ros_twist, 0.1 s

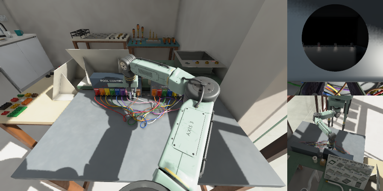R 817 91 53, 19 0 -98, 0 -100 0, 13. Base. Camera 242 2 515, 77 2 -63, 2 -100 0

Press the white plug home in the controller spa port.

twist: {linear: {x: 0.011, y: 0.000, z: 0.002}, angular: {x: -0.01, y: 0.06, z: 0.05}}
gripper: {position: 0.000}
cmd_vel: {linear: {x: 0.000, y: 0.000}, angular: {z: 0.00}}
